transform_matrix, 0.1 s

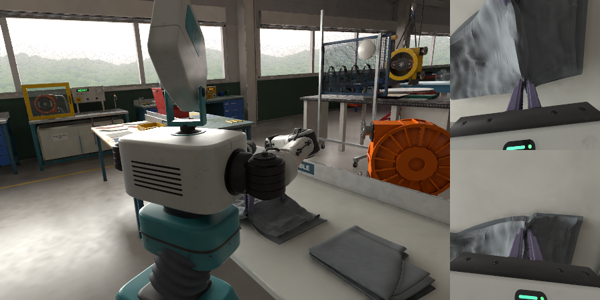R 612 -55 871, 13 -6 -99, -39 -92 1, 11. L 439 17 869, 0 0 -100, -38 -92 0, 10. Base. Camera -527 -510 1417, 81 53 -25, 53 -84 -5
right matrix: 0.913 -0.387 0.126 0.612 -0.382 -0.922 -0.064 -0.055 0.141 0.011 -0.990 0.871; gripper: 0.011
left matrix: 0.923 -0.385 -0.002 0.439 -0.385 -0.923 0.004 0.017 -0.003 -0.003 -1.000 0.869; gripper: 0.010
base: 0.000 0.000 0.000

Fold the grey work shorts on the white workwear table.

right matrix: 0.914 -0.387 0.124 0.612 -0.382 -0.922 -0.066 -0.055 0.140 0.012 -0.990 0.875; gripper: 0.005
left matrix: 0.923 -0.385 -0.002 0.439 -0.385 -0.923 0.005 0.017 -0.004 -0.004 -1.000 0.874; gripper: 0.005
